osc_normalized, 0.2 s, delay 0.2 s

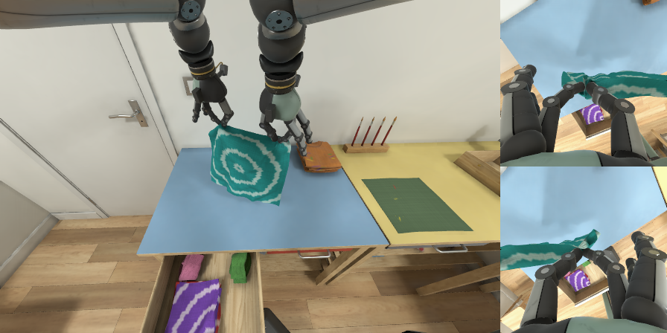R 522 -91 1154, 20 -12 -97, -50 -87 0, 0, tips 0 -11 146, 23 78 145, 0 6 148, -23 78 145. L 619 79 1154, 21 -12 -97, -50 -87 0, 0, tips 0 13 145, 23 -77 145, 0 -5 147, -23 -87 142. Base. Camera 138 -3 1411, 73 -2 -69, -3 -100 0

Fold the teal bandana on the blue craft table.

[0.000, 0.008, 0.001, 0.000, 0.000, 0.000, 0.99, 0.000, 0.000, 0.000, 0.000, 0.000, 0.000, 0.000, 0.000, 0.000, 0.000, 0.000, 0.000, 0.000, 0.008, 0.000, 0.000, 0.000, 0.000, 1.00, 0.000, 0.000, 0.000, 0.000, 0.000, 0.000, 0.000, 0.000, 0.000, 0.000, 0.000, 0.000, 0.000, 0.000, 0.000]
